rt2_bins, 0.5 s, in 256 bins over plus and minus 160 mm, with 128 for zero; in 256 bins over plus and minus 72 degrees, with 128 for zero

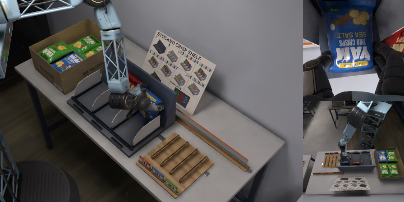R 767 52 114, 58 54 -61, -59 79 13, 103, tips 0 -64 176, 30 62 178, 0 62 178, -30 70 177. Base. Camera 552 -1256 1472, 11 69 -72, 99 -16 0

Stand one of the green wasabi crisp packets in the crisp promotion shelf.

0 127 128 129 128 128 128 69 128 125 128 128 131 128 128 131 128 128 124 129 128 128 128
